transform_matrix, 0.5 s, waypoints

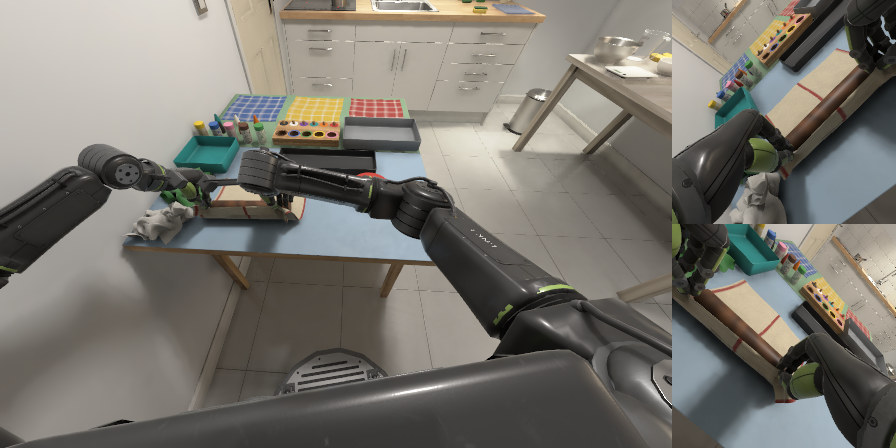R 522 96 67, -1 0 -100, 100 2 -1, 0, tips 15 49 120, 21 57 125, 4 55 125, -12 51 122, -28 53 109. L 560 285 67, -2 -1 -100, -93 36 2, 0, tips 16 -41 125, 21 -50 126, 6 -51 126, -13 -47 122, -27 -49 109. Base. Camera 97 -8 517, 60 -9 -79, -14 -99 0
right matrix: -0.015 1.000 -0.009 0.522 1.000 0.015 -0.001 0.096 -0.001 -0.009 -1.000 0.067; gripper: 0.000; thumb: 0.015 0.049 0.120; index: 0.021 0.057 0.125; middle: 0.004 0.055 0.125; ring: -0.012 0.051 0.122; little: -0.028 0.053 0.109
left matrix: -0.364 -0.931 -0.019 0.560 -0.931 0.365 -0.005 0.285 0.012 0.015 -1.000 0.067; gripper: 0.000; thumb: 0.016 -0.041 0.125; index: 0.021 -0.050 0.126; middle: 0.006 -0.051 0.126; ring: -0.013 -0.047 0.122; little: -0.027 -0.049 0.109
base: 0.000 0.000 0.000

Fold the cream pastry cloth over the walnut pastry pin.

right matrix: -0.015 1.000 -0.008 0.531 1.000 0.015 -0.001 0.093 -0.001 -0.008 -1.000 0.069; thumb: 0.019 0.069 0.108; index: 0.020 0.039 0.117; middle: 0.005 0.047 0.121; little: -0.028 0.054 0.109
left matrix: -0.365 -0.931 -0.016 0.569 -0.931 0.365 -0.004 0.284 0.010 0.014 -1.000 0.069; thumb: 0.020 -0.078 0.105; index: 0.019 -0.029 0.116; middle: 0.005 -0.040 0.120
